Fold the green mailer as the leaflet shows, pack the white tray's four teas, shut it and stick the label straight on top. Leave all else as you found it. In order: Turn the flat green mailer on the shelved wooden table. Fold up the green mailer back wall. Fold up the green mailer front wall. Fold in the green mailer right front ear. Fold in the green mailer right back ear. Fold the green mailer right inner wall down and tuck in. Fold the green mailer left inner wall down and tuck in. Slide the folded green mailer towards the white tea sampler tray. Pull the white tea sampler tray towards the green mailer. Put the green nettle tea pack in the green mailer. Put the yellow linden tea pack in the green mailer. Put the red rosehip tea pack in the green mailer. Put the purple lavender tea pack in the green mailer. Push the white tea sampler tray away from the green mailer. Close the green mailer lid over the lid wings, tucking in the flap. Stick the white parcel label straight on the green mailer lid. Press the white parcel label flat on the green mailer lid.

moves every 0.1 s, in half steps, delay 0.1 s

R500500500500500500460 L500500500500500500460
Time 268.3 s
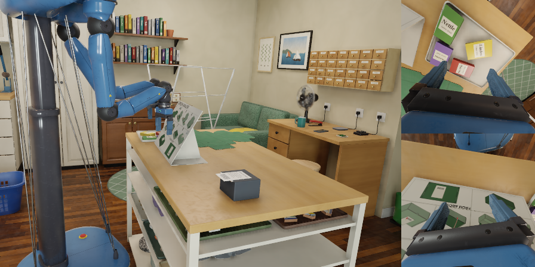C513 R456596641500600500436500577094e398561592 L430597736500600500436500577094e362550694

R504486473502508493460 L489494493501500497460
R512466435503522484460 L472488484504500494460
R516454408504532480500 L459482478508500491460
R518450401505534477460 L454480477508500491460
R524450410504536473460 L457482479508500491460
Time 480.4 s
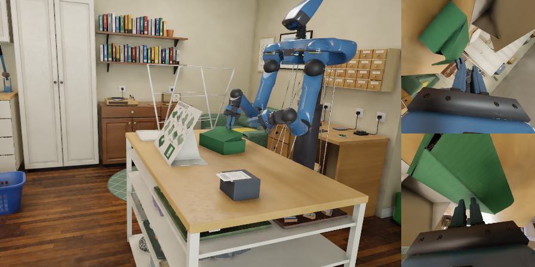C513 R547595689480581446596528507014e604585775 L569579648428531563447418479016e651587675

R501546502500494500500
R499542503500496500500
R499526503
R501518502
R501518502
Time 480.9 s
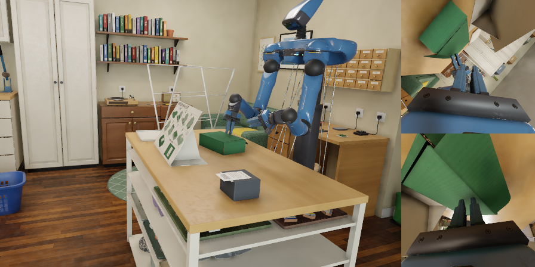C513 R547604689481581444595529510014e606587778 L569579648428531563447418479016e651587675

hold
R500510500
R500476500
R501442502
R500446500
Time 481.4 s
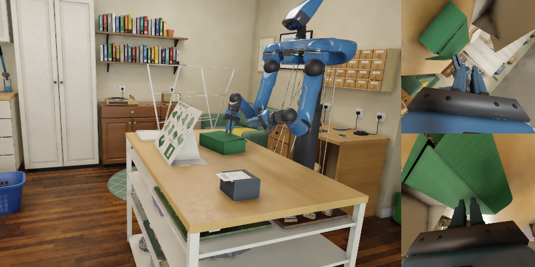C513 R547598689482581445595528510014e604586776 L569579648428531563447418479016e651587675

hold
hold
hold
R484480528492484503526 L510530518500496500514
R467460560484468503500 L521560537500490500500
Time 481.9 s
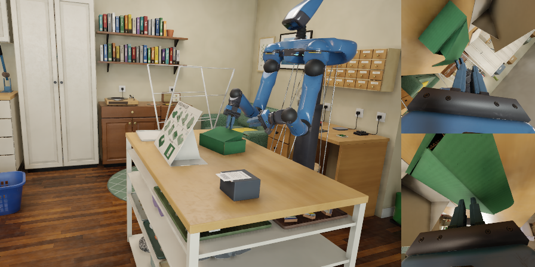C513 R546594691484580442595529514014e603586776 L570582649428531562447418479016e653589678

R461452572482462504500 L524568547500486500500
R461452572483462506500 L523564545500486500500
R459458566481464506500 L525566542500488500500
R458468558479466507500 L526568540500488500500
R458484544477470512500 L526568540500488500500
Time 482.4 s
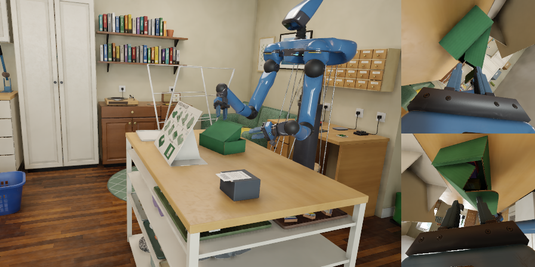C513 R536583709501569428585538538040e595585784 L576599661421530553450418473030e663593694

R457498529473476515500 L523566543500488500500
R460510518473482515500 L509548546500490500500
R461516511473486515500 L493528549500494500500
R465518508473488515500 L482512546
R465518508473488515500 L477502544
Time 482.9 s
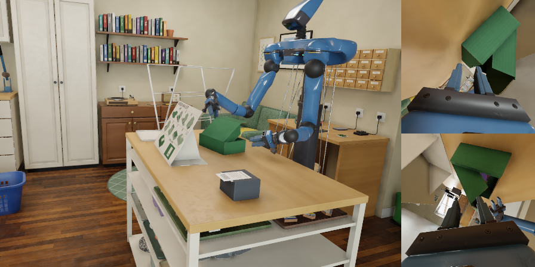C513 R524584715509548413569561540040e589584791 L577612674417530546453418468030e674594711

R464518506473488515500 L474498542
R466518507475490515500 L475494540
R479510507484494510500 L485474524
R494502502 L496456508
L497448497
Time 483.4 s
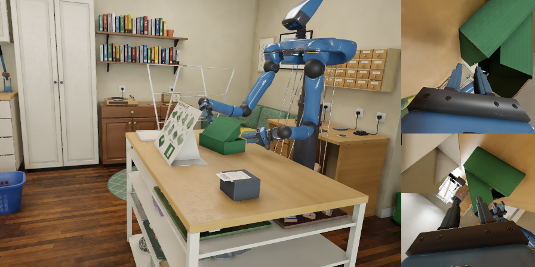C513 R517588716513532406559574533040e585582793 L572606682417531546452418468030e677594712

L494446494
L489448493
L487450492
L484450491
L481452487
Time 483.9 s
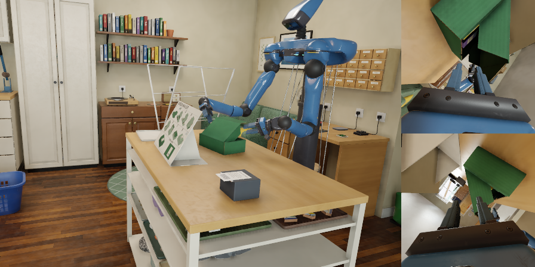C513 R517588716512533406559573534040e586582793 L569592680417530546452418468030e672594708

L482456485
L489462479
L509480465
L529500454
L535510448502498499500
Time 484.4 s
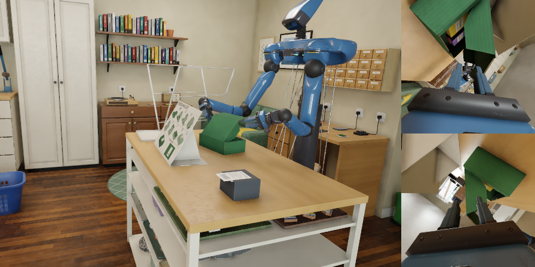C513 R517588716512533406559573534040e586582793 L570585672417530546452418468030e667594702

L528510446
L495508441506498494500
L459508436511498490500
L440506436513496489500
L442506441513496487500
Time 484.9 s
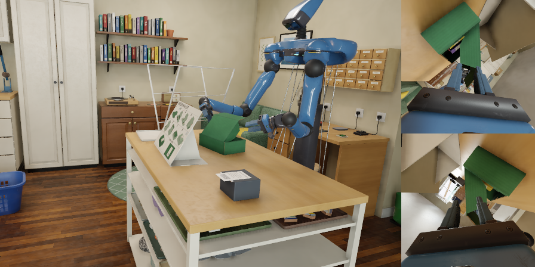C513 R517588716512533406559573534040e586582793 L566587655418532547449424461030e659592690

L467502465
L490498491501498497500
hold
L503498501
hold
